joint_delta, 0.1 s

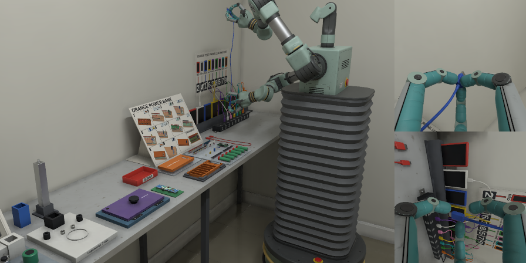R joints 64 10 -96 114 41 -132 173, 542 27 193, 94 0 -34, 30 -50 81, 35, tips 0 -26 132, 22 12 132, -23 13 132. L joints 145 11 -122 119 58 -116 -16, 554 26 701, 90 0 43, -43 -1 90, 10, tips 0 9 131, 13 -6 132, -14 -6 132. Torso joints 385. Base. Camera -471 1923 679, 52 -80 -29, -84 -54 0

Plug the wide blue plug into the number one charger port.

R500500500500500500500501t500500500i501501501m501500501 L500500500500500500500490t500489493i474510475m525510477 B500500500
